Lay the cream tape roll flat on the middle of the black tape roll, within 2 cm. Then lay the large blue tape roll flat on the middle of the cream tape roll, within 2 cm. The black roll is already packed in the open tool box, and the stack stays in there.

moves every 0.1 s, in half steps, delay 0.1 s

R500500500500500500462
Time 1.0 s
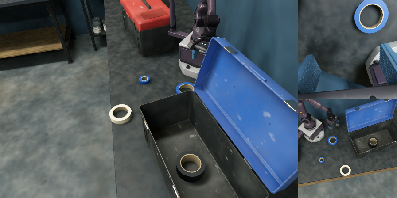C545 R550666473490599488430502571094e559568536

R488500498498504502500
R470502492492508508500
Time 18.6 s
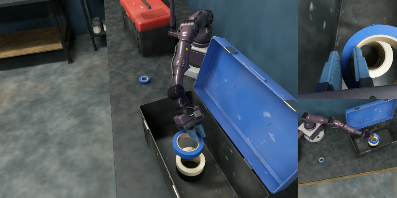C545 R531684375541572443419500442020e531625471

R510568488500498500500
R508554490
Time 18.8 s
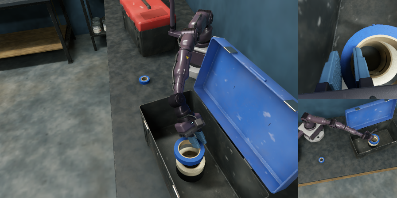C545 R532694373541572444419500441020e532632469

R504538492
R504526494
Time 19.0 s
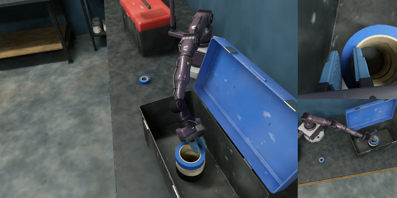C545 R533697372541572444419500441020e532637468

R502514496
R500506500500500500535
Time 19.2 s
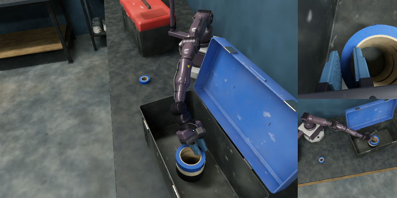C545 R533698372541571443419500441020e533639468

hold
R500504500
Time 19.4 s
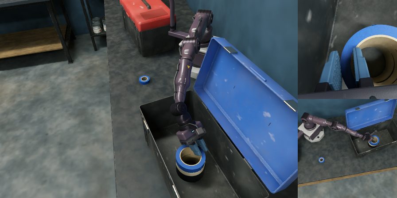C545 R533699372541571444419500441042e533639468

hold
R500500500
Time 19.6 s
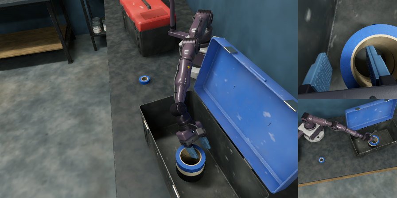C545 R533699372541572444419500441055e533639467

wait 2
R496478504
R492452510
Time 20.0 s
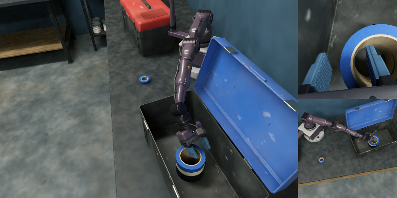C545 R533699372541572444419500441055e533637468

R490426512
R490412514
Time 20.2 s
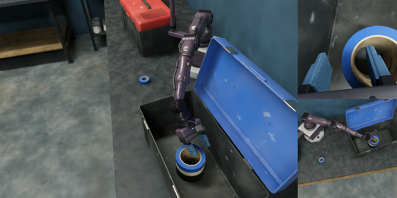C545 R532692373541571443419500441055e532630469

R492404512
R494402508
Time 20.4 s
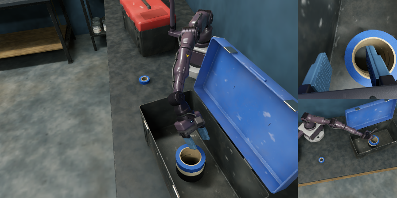C545 R531681375541571443419500441055e532622471

R496402504
R498406502
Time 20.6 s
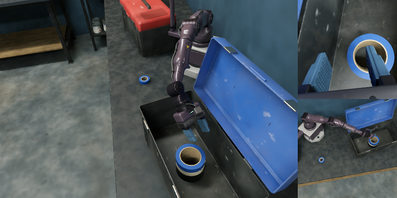C545 R530668376541571443419500441055e533616473

R500422502
R502442502
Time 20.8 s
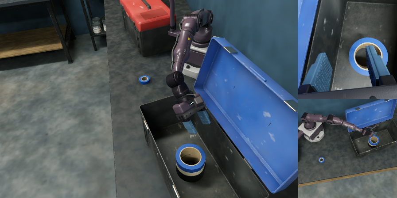C545 R530660376541571443419500441055e534613474

R500470500
R500492500
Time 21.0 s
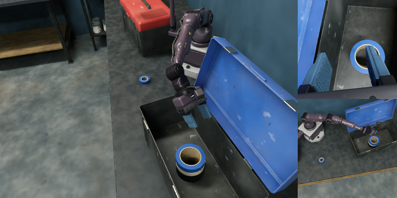C545 R530655376541571443419500441055e534612474

hold
hold
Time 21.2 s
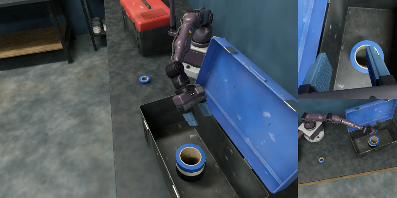C545 R530655376541572444419500441055e534612474

hold
hold
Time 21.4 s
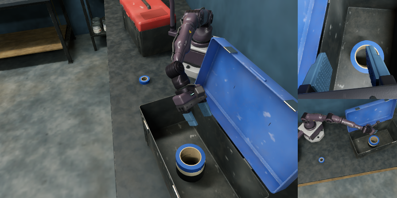C545 R530655376541572444419500441055e534612474

hold
hold
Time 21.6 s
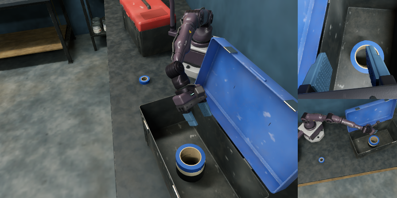C545 R530655376541571444419500441055e534612474

hold
hold
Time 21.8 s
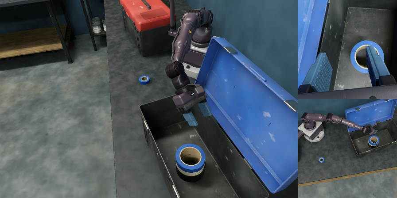C545 R530655376541571444419500441055e534612474

done
